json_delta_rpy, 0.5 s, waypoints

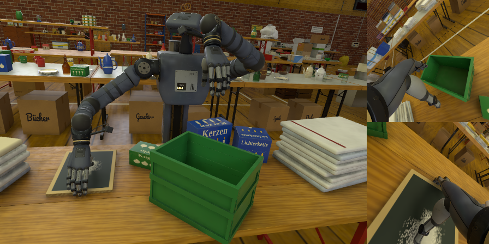R 543 -454 5, -9 7 -99, 99 -5 -9, 96, tips 15 -36 106, 21 131 107, 4 131 108, -13 131 104, -31 124 85. L 610 -41 391, 0 0 -100, -100 0 0, 96, tips 15 12 123, 21 -106 124, 4 -106 125, -13 -107 122, -28 -104 102. Camera 1346 -298 571, -90 22 -37, 21 98 7

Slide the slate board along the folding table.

{"right": {"position": {"x": -112.9, "y": 1.0, "z": -0.2}, "rotation": {"roll": 0.4, "pitch": 0.5, "yaw": 0.1}, "thumb": {"thumb_x": -0.2, "thumb_y": -0.1, "thumb_z": 0.3}, "index": {"index_x": 0.0, "index_y": -1.9, "index_z": 0.9}, "middle": {"middle_x": 0.1, "middle_y": -1.6, "middle_z": 0.8}, "ring": {"ring_x": -0.1, "ring_y": -0.2, "ring_z": 1.1}, "little": {"little_x": -0.3, "little_y": 1.0, "little_z": -1.4}}, "left": {"position": {"x": -0.4, "y": 0.0, "z": 0.2}, "rotation": {"roll": 0.0, "pitch": -0.1, "yaw": 0.0}}}
